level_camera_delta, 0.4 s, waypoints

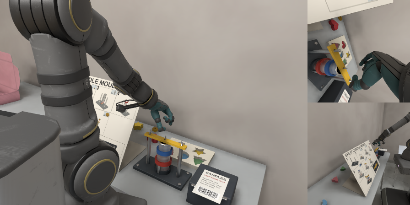R 70 337 646, 46 85 -25, 51 -2 86, 20, tips 13 17 90, 13 62 92, 5 37 62. Base. Camera 1313, 2 36 93, 100 -7 0

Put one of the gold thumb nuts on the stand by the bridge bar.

R500484500500500500506t500496500i500503500m500500500 B500500500
